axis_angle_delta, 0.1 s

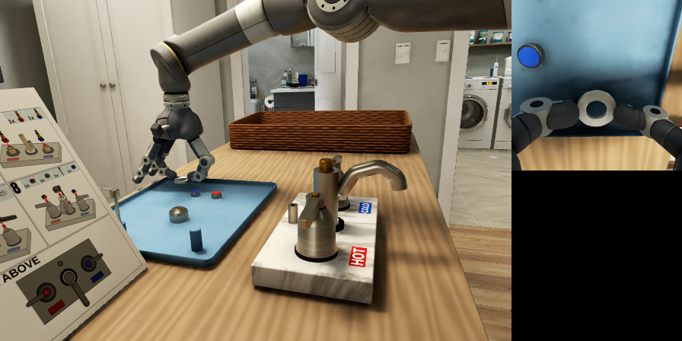R 856 -127 865, 5 0 -100, 99 9 5, 31, tips 0 -29 158, 30 107 171, 0 26 160, -30 109 170. Base. Camera 327 537 1117, 43 -86 -28, -90 -43 -5

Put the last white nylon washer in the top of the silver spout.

position: 0.2 0.1 1.4; rotation: -0.10 0.98 0.16 0.3; gripper: 1.6; thumb: 0.0 0.3 -0.1; index: 0.0 0.4 -0.3; middle: 0.0 -0.5 -0.2; ring: 0.0 0.2 -0.1
base: 0.0 0.0 0.0
